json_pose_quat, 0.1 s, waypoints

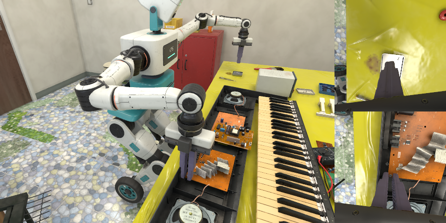R 401 -539 40, 0 0 -100, 100 -9 0, 10. L 460 601 92, 0 0 -100, 97 26 0, 0. Base. Camera 506 -974 516, -32 81 -50, 93 36 0
{"right": {"position": [0.401, -0.539, 0.040], "rotation": [0.001, -0.737, -0.676, -0.001], "gripper": 0.010}, "left": {"position": [0.460, 0.601, 0.092], "rotation": [0.001, -0.609, -0.793, 0.002], "gripper": 0.000}, "base": [0.000, 0.000, 0.000]}

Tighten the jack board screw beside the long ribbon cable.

{"right": {"position": [0.403, -0.537, 0.039], "rotation": [0.001, -0.524, -0.852, -0.001]}, "left": {"position": [0.460, 0.601, 0.093], "rotation": [-0.003, -0.609, -0.793, 0.004]}}
